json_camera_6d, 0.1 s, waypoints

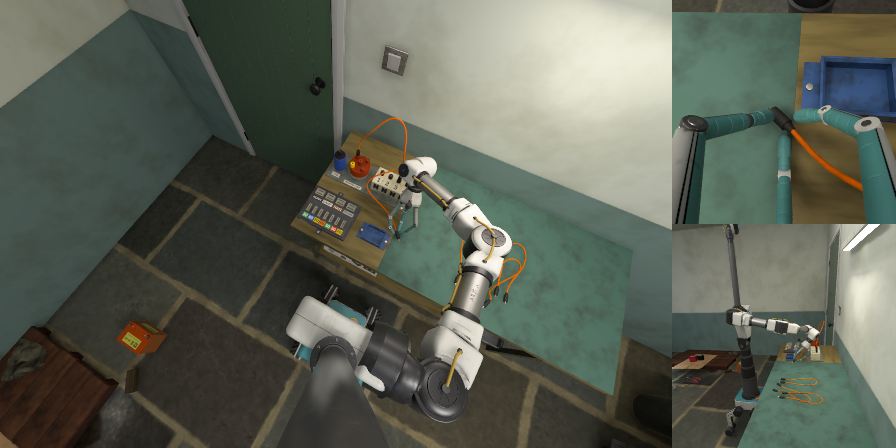R 264 33 1102, -17 81 56, -61 -53 59, 26, tips 0 -19 200, 17 10 200, -17 10 200. Base. Camera 1068, 0 -36 -93
{"arm": {"position": [0.264, 0.033, 1.102], "rotation": [-0.772, 0.239, -0.590, -0.612, -0.532, 0.586], "gripper": 0.026, "thumb": [0.000, -0.019, 0.200], "index": [0.017, 0.010, 0.200], "middle": [-0.017, 0.010, 0.200]}, "base": [0.000, 0.000, 0.000]}

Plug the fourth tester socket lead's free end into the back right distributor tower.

{"arm": {"position": [0.262, 0.034, 1.106], "rotation": [-0.772, 0.238, -0.590, -0.610, -0.540, 0.580], "gripper": 0.025, "thumb": [0.000, -0.019, 0.199], "index": [0.016, 0.010, 0.199], "middle": [-0.017, 0.010, 0.200]}, "base": [0.000, 0.001, 0.000]}
